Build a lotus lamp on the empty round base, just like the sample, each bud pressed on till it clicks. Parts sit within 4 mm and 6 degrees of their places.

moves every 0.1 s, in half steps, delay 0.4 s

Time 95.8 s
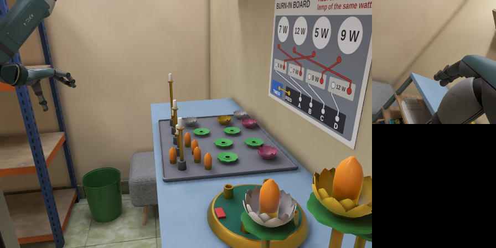C522 R393562473525588541552452571096t515488623i521606624m504606625e403465480

hold
Rm500498500
Ri498500500m500481499
Ri496500500m500456485
Ri495500500m501444462
Rm502457456
Ri498500500m502481467
Rm501495486
Rm501499493
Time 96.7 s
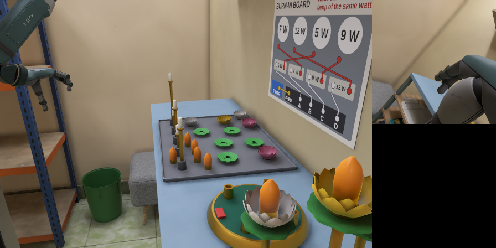C522 R393562473525588541552452571076t515488623i517605624m505554601e403465480

Rt500501500i499499500m500500495
R514502507500504500500t500511501i499489501
R537506517500508500500t500514501
R561510525498512501500t500515501i500485501
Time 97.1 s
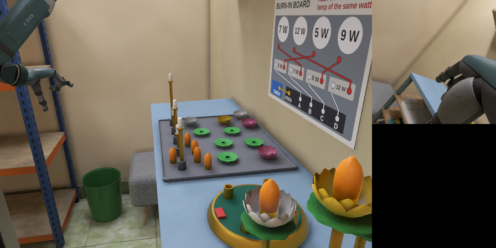C522 R393562473525588541552452571071t515488623i516605624m506543578e403465480

R585508528498518501500t500513500i500487500
R599504524497520502500t500513500i500487500
R604500513495522503500t500513500i500489500
R604494499493522504500t500512500i500488500
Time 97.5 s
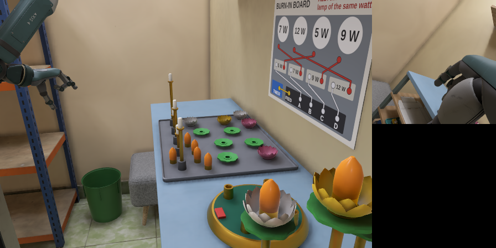C522 R403564477527588539558453567049t515503624i515591625m506544574e408461478

R604488487492524505500t500510500i500495500
R601482472491524508500t500503500i500495500
R597478458490526511500t500502500i500496500
R588474445490526511500t500499500i500499500
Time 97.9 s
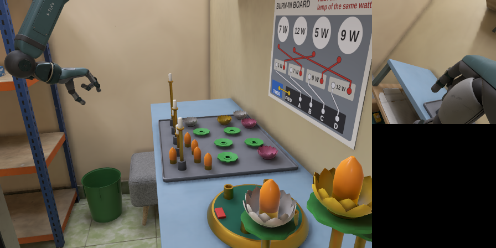C522 R423564480530590532568456559029t515516624i515577625m506544574e419450470

R581470433490526511500t500510498i501490498m500500499
R570468424492526513500t500501500i500499500m500500501
R559468414491526515500t501509498i501490498m500500499
R547466407491526515500t500497501i500503501m500500501
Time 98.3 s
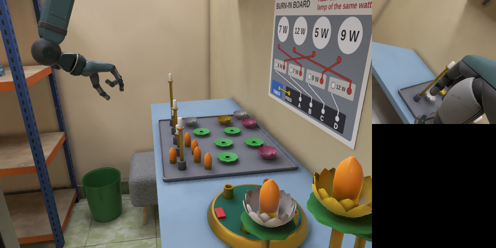C522 R444560472528594520581465547023t515520624i515572625m506544574e429435458

R535462403494526516500
R526460400494526516500i499505501
R517460398495526515500
R507460397495526515500
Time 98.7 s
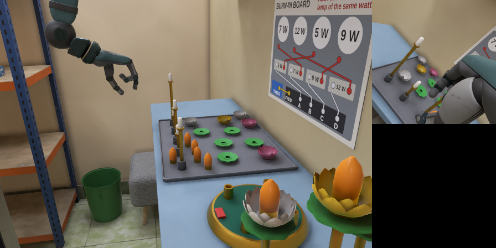C522 R457553454521597509592477532013t516527623i516566624m506544573e435421441

R501458399497526514500
R494456399496526512500
R491454398498526511500
R488454401499526510500
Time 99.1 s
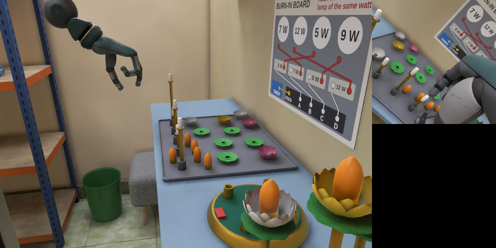C522 R460543430509600503599491511020t515522625i515571625m506544574e434407424

R486452402498526508500
R488450405499524506500
R491450408499524503500
R490460423498520501500
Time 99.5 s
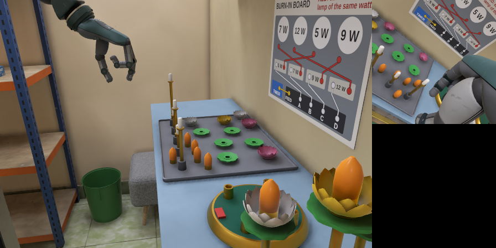C522 R458534412502600501600498494020t515522625i515571625m506544574e428394409

R495470444497514499500
R497482466
hold
R501500494500502500500
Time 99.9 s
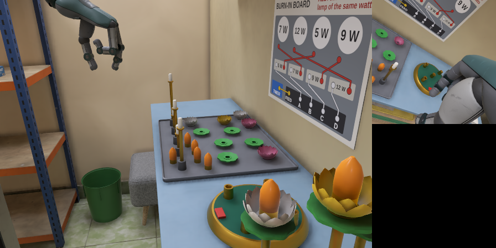C522 R456523392500600501597500476020t515522625i515571625m506544574e418384398

R501500497
hold
B503500505
B512500517
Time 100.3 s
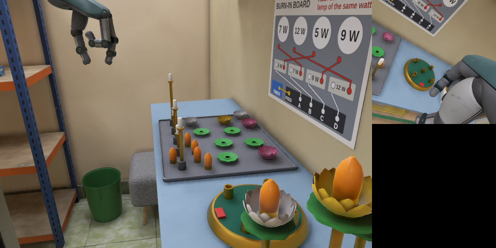C522 R456522389500600500596500473020t515522625i515571625m506544574e416382396

B524501533
B534501548
R507504503 B541502559
R502500503500498500500 B546503567
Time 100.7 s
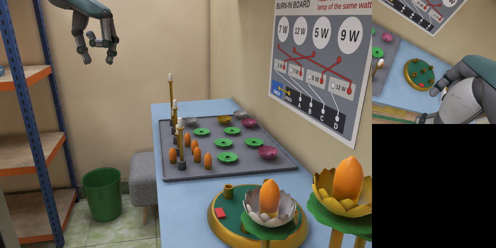C522 R459521392500600500597500476020t515522625i515571625m506544574e419382397

B548503568
B546503563
B540502557
R499500498500500500500 B533502546
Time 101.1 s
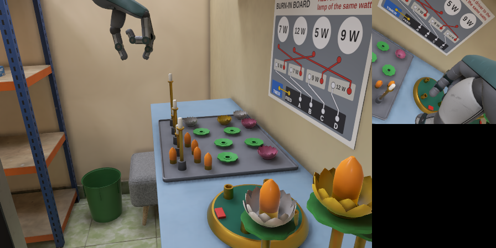C522 R478522409500600500600500493020t515522625i515571625m506544574e438382408

B523501532
B511501515
R496498498
hold
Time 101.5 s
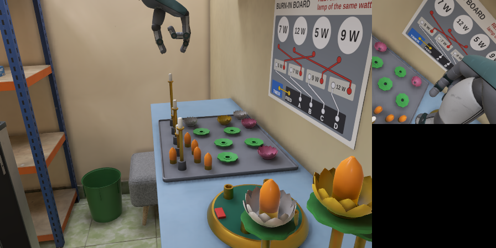C522 R497522431500600500599500512020t515522625i515571625m506544574e455382421

hold
hold
hold
hold
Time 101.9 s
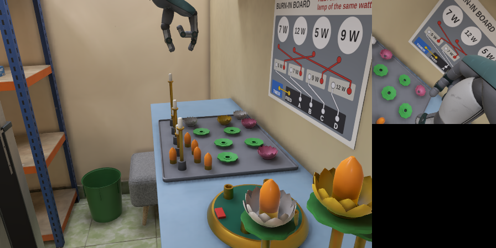C522 R497522432500600500599500513020t515522625i515571625m506544574e458382424

hold
hold
hold
R500502500 B500500500
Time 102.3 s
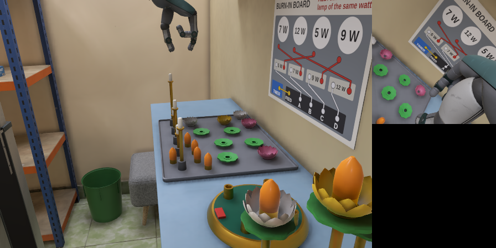C522 R497522433500600500599500513020t515522625i515571625m506544574e458382424

R500508500e500508500
R500518500e500520500
R500530500e499530498
R500542500e502540499
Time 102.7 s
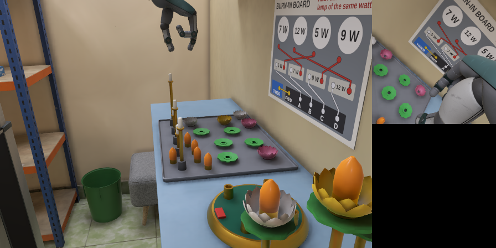C522 R497522433500600500599500513020t515522625i515571625m506544574e458382424

R500550500e507550500
R500548500e507548500
R500542500e503542501
R500540500e500540500
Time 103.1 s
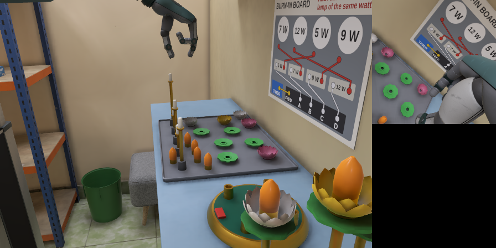C522 R497529433500600500599500513020t515522625i515571625m506544574e458388424

R499540498e500540500
R499538498e497538499
R500542500e500542500
R500542500e500544500
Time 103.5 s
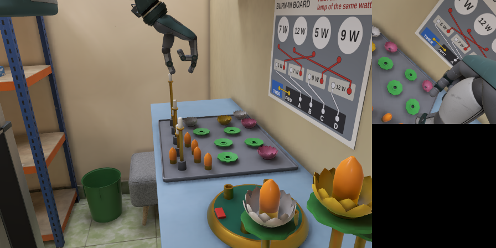C522 R497539433500600500599500513020t515522625i515571625m506544574e459398424

R500540500e500540500
R500538500e500538500
R500538500e500538500
R500538500e499538498
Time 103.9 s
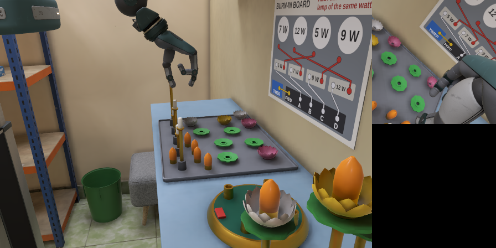C522 R497548433500600500599500513020t515522625i515571625m506544574e459408424

R500538500e497538499
R500540500e497540499
R500536500e494536499
R500524500e490526499
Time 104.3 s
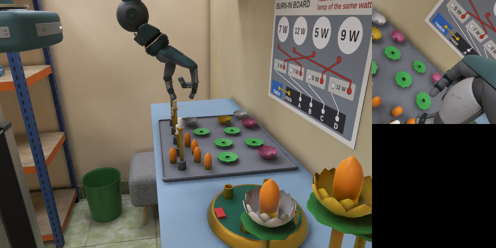C522 R497556433500600500599500513020t515522625i515571625m506544574e459416424

R499512498e494512499
hold
hold
hold
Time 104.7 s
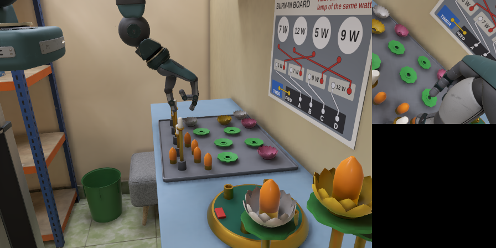C522 R497564433500600500599500513020t515522625i515571625m506544574e458424424

hold
R500502500t500502500i500499500
R496508501t500505499i500497499
R489516502t501510498i501491498m500500498
